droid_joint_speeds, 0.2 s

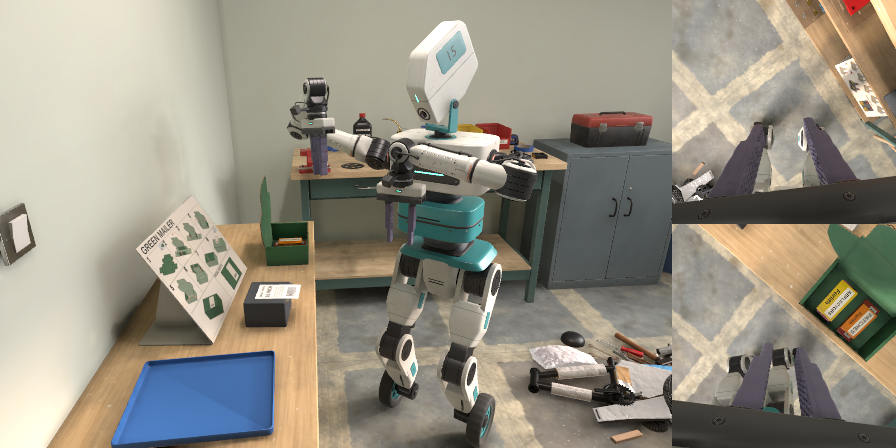R joints 134 67 -91 113 -57 111 -106, 337 -292 314, 10 11 -99, -34 -93 -14, 28. L joints 99 18 -81 103 101 -100 97, 384 25 165, 0 0 -100, 18 -98 0, 50. Torso joints 335. Base. Camera 1511 610 698, -76 -55 -36, -58 82 -3

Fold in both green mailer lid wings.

[-0.01, 0.00, 0.00, -0.01, -0.01, 0.00, -0.01, 0.78, 0.00, -0.01, 0.00, -0.02, 0.00, 0.00, -0.01, 0.61, 0.000, 0.005, 0.000, -0.45]
